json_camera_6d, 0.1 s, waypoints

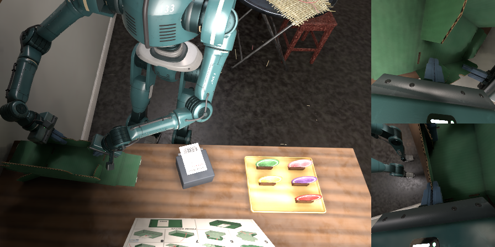R -480 66 972, 40 51 76, -11 85 -51, 3. L -352 117 980, -63 35 69, -77 -39 -51, 0. Base. Camera 939, 5 -51 -86
{"right": {"position": [-0.480, 0.066, 0.972], "rotation": [0.909, -0.118, -0.401, -0.115, 0.852, -0.511], "gripper": 0.003}, "left": {"position": [-0.352, 0.117, 0.980], "rotation": [-0.093, 0.854, -0.511, -0.769, -0.387, -0.508], "gripper": 0.000}, "base": [0.000, 0.000, 0.000]}

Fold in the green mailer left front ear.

{"right": {"position": [-0.480, 0.068, 0.980], "rotation": [0.909, -0.122, -0.399, -0.105, 0.858, -0.503], "gripper": 0.000}, "left": {"position": [-0.359, 0.110, 0.982], "rotation": [-0.101, 0.846, -0.524, -0.768, -0.401, -0.499], "gripper": 0.005}, "base": [0.000, 0.000, 0.000]}
